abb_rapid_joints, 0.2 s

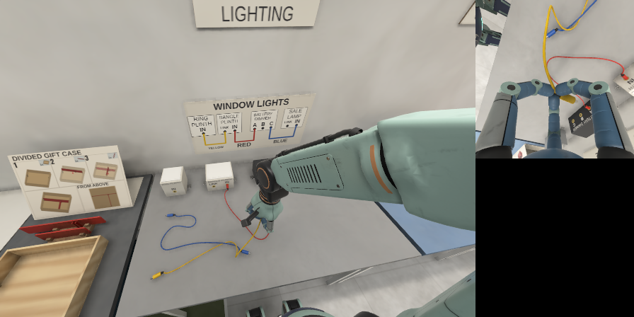R joints -13 -4 135 -3 38 12, 299 71 180, 6 1 -100, 100 6 6, 4, tips 0 -10 132, 9 4 132, -9 4 132. Torso joints 270. Base. Head -9 43. Camera 55 197 705, 72 -12 -68, -16 -99 0
MoveAbsJ [-13.4,-4.4,135.1,-3.5,37.7,12.2], vmax, fine, tool0;
g_MoveTo 4.2;
Set_thumb [0.0,-9.8,131.7];
Set_index [9.4,4.3,132.0];
Set_middle [-9.2,3.9,132.4];
Set_torso [269.6];
Set_base [0.0,0.0,0.0];
Set_head [-9.3,42.9];

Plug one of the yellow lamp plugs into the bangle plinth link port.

MoveAbsJ [-5.3,-3.7,131.9,-1.9,40.0,5.3], vmax, fine, tool0;
g_MoveTo 0.0;
Set_thumb [0.0,-8.6,130.8];
Set_index [4.6,2.4,129.1];
Set_middle [-4.5,2.4,129.5];
Set_head [-9.4,42.9];
